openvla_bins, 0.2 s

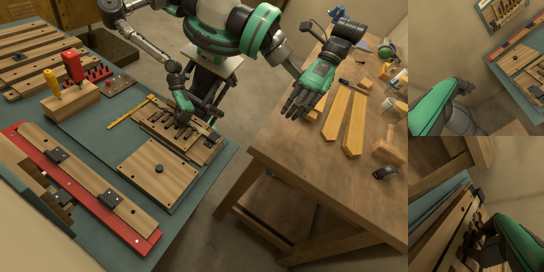R -104 -49 869, -41 83 38, 82 52 -23, 3, tips 14 34 124, 16 59 126, 7 45 63, -10 43 56, -22 42 51. L 266 -102 642, -21 60 77, 54 -58 61, 96, tips 15 12 123, 21 -106 124, 4 -106 125, -13 -107 122, -28 -104 102. Base. Camera 1515, 21 -61 -77

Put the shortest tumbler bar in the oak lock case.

128 128 128 128 128 128 11 127 125 129 127 131 129 128 128 128 128 128 128 128 128 128 128 128 128 128 128 128 255 128 128 128 128 128 128 128 128 128 128 128 128 128 128 128 128 128 128
